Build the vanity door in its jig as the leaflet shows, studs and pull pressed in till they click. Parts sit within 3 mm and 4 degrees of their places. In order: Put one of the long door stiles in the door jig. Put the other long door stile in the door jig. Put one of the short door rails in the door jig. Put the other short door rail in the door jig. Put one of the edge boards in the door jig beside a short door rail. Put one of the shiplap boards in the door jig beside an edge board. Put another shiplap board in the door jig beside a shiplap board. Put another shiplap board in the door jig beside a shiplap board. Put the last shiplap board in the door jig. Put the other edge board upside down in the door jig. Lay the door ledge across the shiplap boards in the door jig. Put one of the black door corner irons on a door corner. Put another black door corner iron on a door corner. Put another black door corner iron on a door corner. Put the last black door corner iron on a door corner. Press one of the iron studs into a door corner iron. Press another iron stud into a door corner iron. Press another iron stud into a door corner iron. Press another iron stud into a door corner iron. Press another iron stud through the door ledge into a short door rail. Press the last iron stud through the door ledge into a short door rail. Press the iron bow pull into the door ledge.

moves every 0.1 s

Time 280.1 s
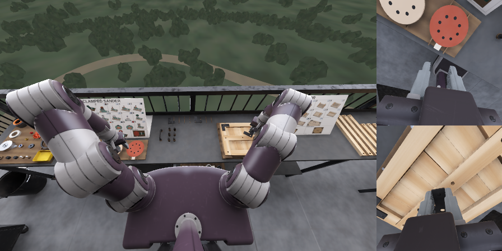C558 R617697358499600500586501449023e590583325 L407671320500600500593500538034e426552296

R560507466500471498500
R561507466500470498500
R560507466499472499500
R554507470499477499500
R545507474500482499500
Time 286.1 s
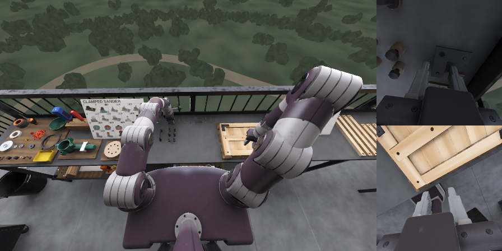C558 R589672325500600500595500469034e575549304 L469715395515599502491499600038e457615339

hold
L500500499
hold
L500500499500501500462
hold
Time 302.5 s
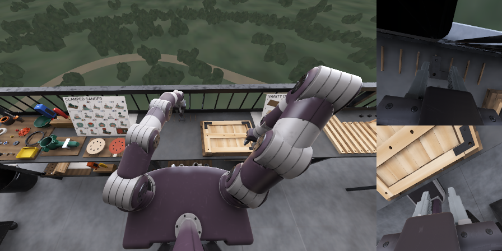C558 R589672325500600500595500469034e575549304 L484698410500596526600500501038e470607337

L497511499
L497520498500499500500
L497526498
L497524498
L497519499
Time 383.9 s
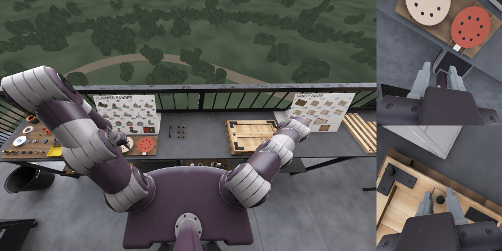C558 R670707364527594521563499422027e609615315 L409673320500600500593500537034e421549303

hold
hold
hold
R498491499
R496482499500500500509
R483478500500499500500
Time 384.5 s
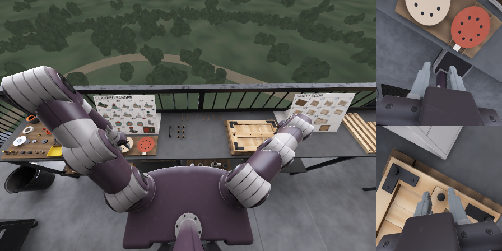C558 R668703364527594521563499422036e609610316 L408673320500600500593500537034e421549303

R466480501500498501500
R449486502500496501500
R435494503499494502500
R430499503499493502500
R430500503499493502500
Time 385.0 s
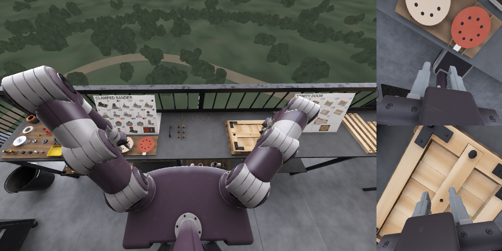C558 R638698366524594523570500429036e599588321 L409673320500600500593500537034e421549303

R429500502498492503500
R429500502498491503500
R428501503498490502500
R426501502498490502500
R426501500498490502500e457494504
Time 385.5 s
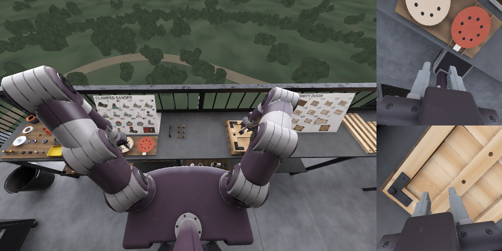C558 R601698368517596523581500442036e579581325 L409673320500600500593500537034e421549303

R426501501498489502500e458496504 Le501501500
R428502501498489502500
R430501501498489502500
R430501501498489503500
R428501501498488503500
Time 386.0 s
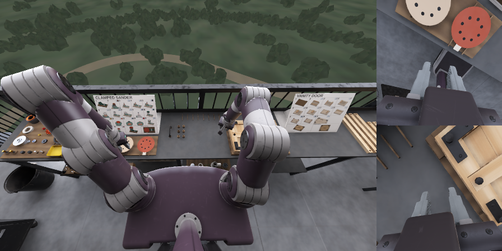C558 R562698369510597522591500460036e556580326 L409672320500600500593500537034e422549303

R428501502498488502500
R430501501498489502500
R431501500498490502500
R430500501498489501500
R429500501498489501500
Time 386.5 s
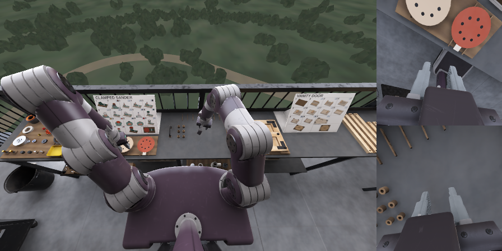C558 R525698370505598520598499479036e533580328 L409672320500600500593500537034e422549303

R429500502498490501500
R430500502498491501500e458508501 Le499500500
R431500501499491501500
R431500501499492501500
R432500502499493501500
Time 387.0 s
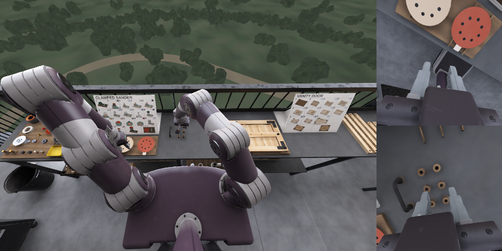C558 R488699372503598518600498494036e511585326 L409672320500600500593500537034e422549303

R438500502499494501500
R447500501500495502500
R463499500500497502500
R476499500500498501500
R489499500
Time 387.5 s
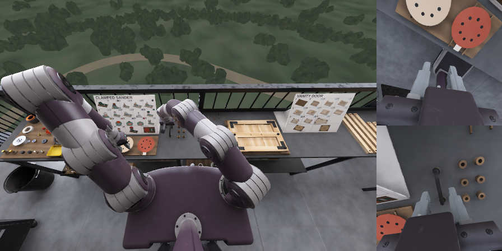C558 R466699372501599517600499501036e499595323 L409672320500600500593500537034e422549303

hold
hold
hold
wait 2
R502500499
hold
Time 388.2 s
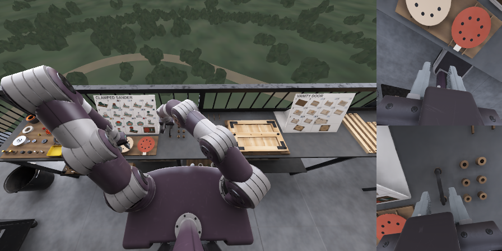C558 R466699373501599517600499501036e499595323 L409672320500600500593500537034e422549303

R502499499
hold
hold
R501505499
R501511499500499501500
R502515499
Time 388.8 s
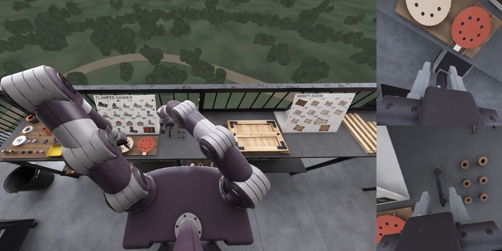C558 R467702373500599517600500501036e499597324 L409672320500600500593500537034e422549303

R502517499501499500500
R501517499
R500514499
R501512499
R501509499500500501500
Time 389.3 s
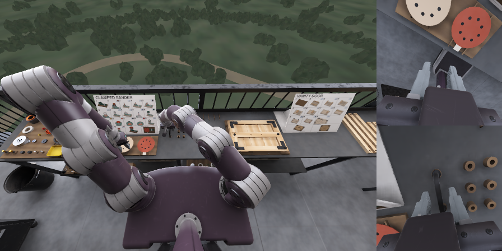C558 R467711372500598517600499502036e498605324 L409672320500600500593500537034e422549303

R501504499
R501501499
hold
R501499499500500500464
hold
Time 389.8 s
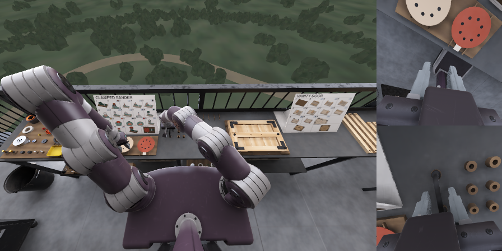C558 R467712372500599517600500502021e498606324 L409672320500600500593500537034e422549303

hold
hold
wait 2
R501491499
R501481499
R506468498
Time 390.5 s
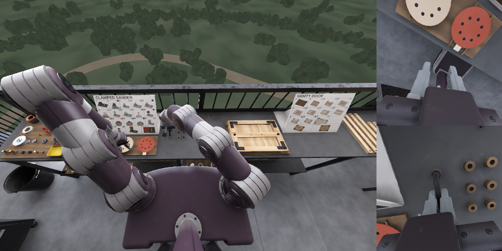C558 R467708372499598517600500502009e499602324 L409672320500600500593500537034e422549303

R514459498500501500500
R535467497500507500500
R556480495499513500500
R567488494499518500500
R569492494500520500500
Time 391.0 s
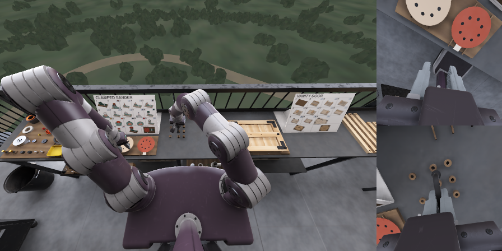C558 R488694371501598517599501485009e510582325 L409672320500600500593500537034e422549303

R570493494500522500500
R569493493499523500500
R570493493499523500500
R570493494500523499500
R570494494500520499500
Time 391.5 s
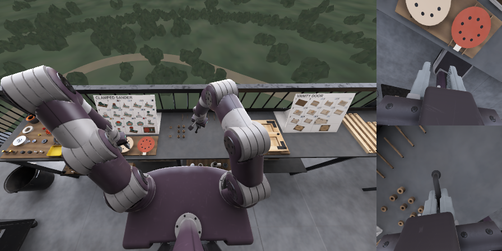C558 R525691368507599515585502447009e530573326 L409672320500600500593500537034e422549303

R571496494500518499500
R570498494499516498500
R570500493499514498500
R569502493499515498500
R570503493499518498500
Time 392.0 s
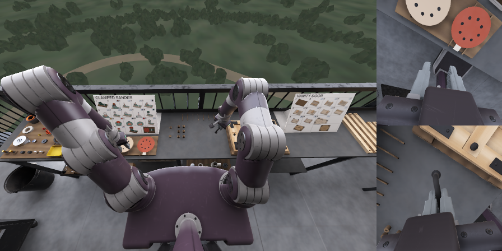C558 R562691365512599511565501424009e552572327 L409672320500600500593500537034e422549303

R570504494500520499500e542507503 Le500500500
R570505494500522499500
R570506493500523499500
R569505493501523499500
R568505493501522499500
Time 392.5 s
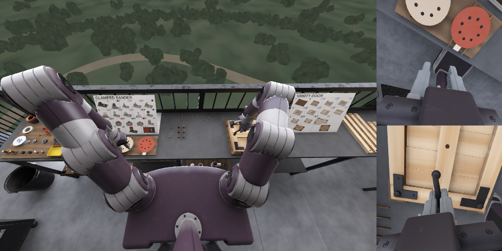C558 R598694362515599505530501405009e575577326 L409672320500600500593500537034e421549303

R567506493500520499500
R561505494500516499500
R552505495500512499500
R534507496500507498500
R518509497500504498500
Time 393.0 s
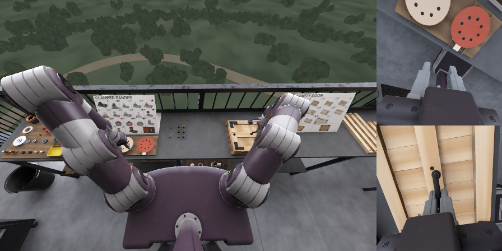C558 R626698359516599500504500400009e591587323 L408672320500600500593500537034e421549303

R507505499
hold
R500499499
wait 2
R500499499
hold
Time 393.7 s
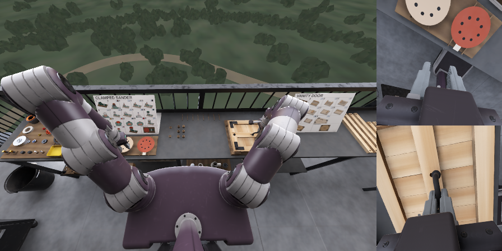C558 R628700359517598500502500400009e592589323 L409672320500600500593500537034e421549303

R499499499
hold
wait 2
R499501502
R498503506
R498506507
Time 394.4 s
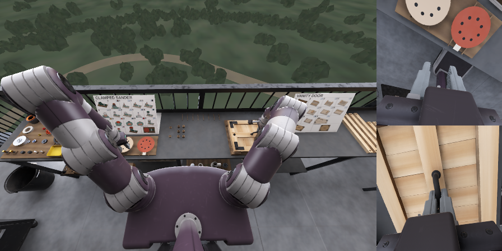C558 R628701361517598500502500400009e591591324 L409672320500600500593500537034e421549303

R499508505
R500508502
R499507500
hold
R499502499
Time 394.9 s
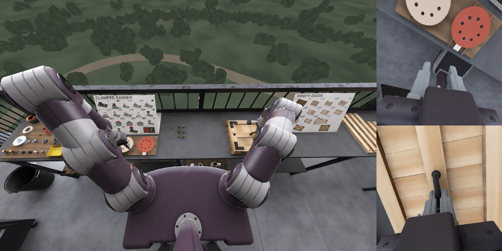C558 R628704362518598500502500400009e592594326 L409672320500600500593500537034e422549303

R500502499500500501500
hold
hold
R499505499
R499508499
R499510499
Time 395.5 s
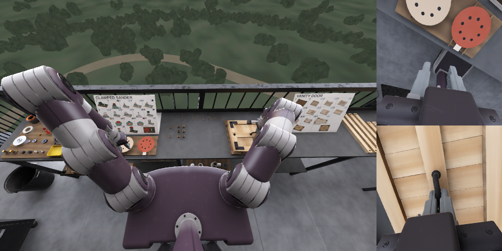C558 R629704363517598500502500400009e592595327 L409672320500600500593500537034e422549304

R499513499
hold
hold
R499508499
R499503499
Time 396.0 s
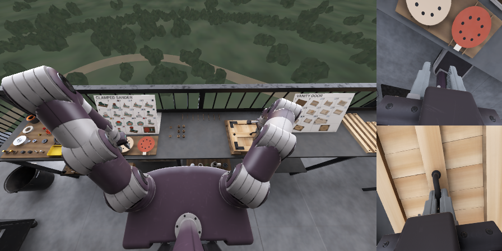C558 R629705363518598500502500400009e592595327 L409672320500600500593500537034e422549304

R499498499
R499494499
R499493499
hold
hold
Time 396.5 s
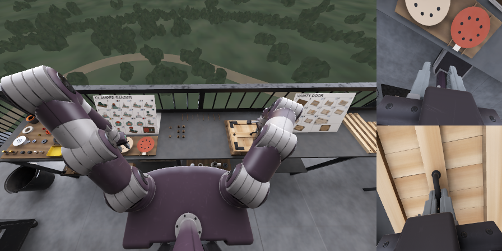C558 R628704361517598500502500400009e591594325 L408672320500600500593500537034e421549302

hold
R499496499
R499499499
hold
R499499499500500501521
hold
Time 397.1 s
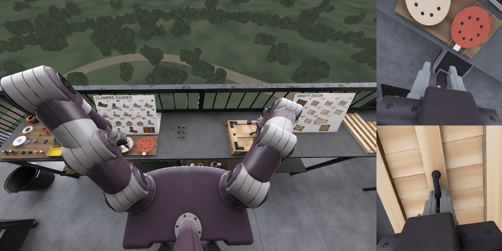C558 R628704362517599500502500400021e592594326 L409672320500600500593500537034e421549303

R498499498
hold
hold
hold
hold
R500491499
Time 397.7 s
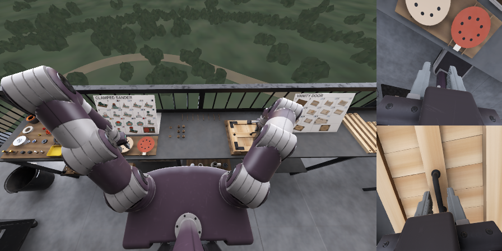C558 R628704362516599500502500400030e592594325 L409672320500600500593500537034e421549303

R499481498500500500540
R494468494500498500500
R487460488499494500500
R474462476497481502500
R461471465495467505500
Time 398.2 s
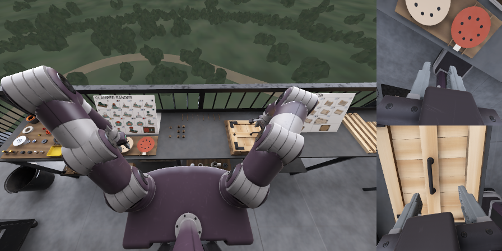C558 R620687354515599501523498403070e587577320 L409672320500600500593500537034e421549303

R458477461494460506500
R460481463495459506500
R461483464496459506500
R462483464496460506500
R463483465497464505500
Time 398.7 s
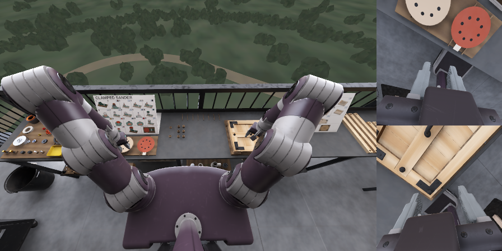C558 R599677335504600502584497445070e579558310 L409672320500600500593500537034e421549303

R465484467498470504500
R473488475498480503500
R483492484498489502500
R492497492499495502500
R498499497
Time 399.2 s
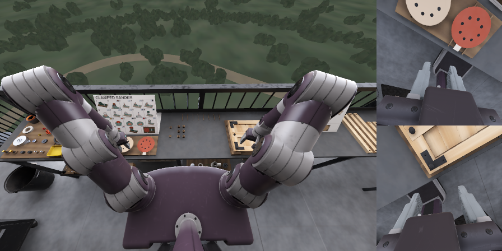C558 R589672326500600501595500469070e573551303 L409672320500600500593500537034e422549303

hold
hold
hold
hold
hold
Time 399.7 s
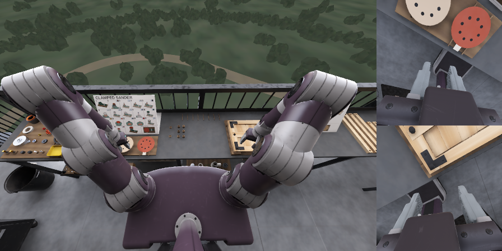C558 R589672326500600500595500469070e573551303 L409672320500600500593500537034e422549303

hold
hold
hold
